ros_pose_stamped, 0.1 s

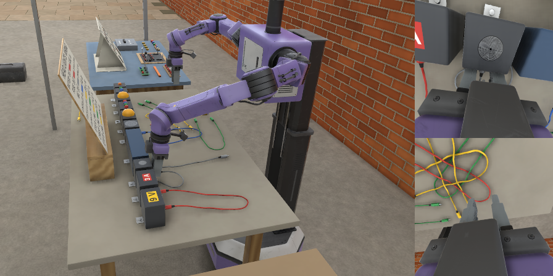R 382 -340 945, 0 0 -100, 3 -100 0, 30. L 584 298 846, 13 0 -99, 3 -100 0, 27. Base. Camera 742 1381 1569, -27 -84 -47, -96 28 5
right_pose: {position: {x: 0.3819, y: -0.3396, z: 0.9453}, orientation: {x: -1.000, y: -0.015, z: -0.002, w: 0.001}}
right_gripper: {position: 0.0300}
left_pose: {position: {x: 0.5836, y: 0.2983, z: 0.8461}, orientation: {x: -0.998, y: -0.013, z: -0.067, w: 0.000}}
left_gripper: {position: 0.0268}
base: {forward: 0.0000, left: 0.0000, turn_left: 0.000}

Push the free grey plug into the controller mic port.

right_pose: {position: {x: 0.3816, y: -0.3395, z: 0.9455}, orientation: {x: -1.000, y: -0.015, z: -0.002, w: 0.001}}
left_pose: {position: {x: 0.5830, y: 0.2987, z: 0.8445}, orientation: {x: -0.998, y: -0.013, z: -0.069, w: 0.000}}
left_gripper: {position: 0.0269}
base: {forward: -0.0001, left: 0.0000, turn_left: 0.000}
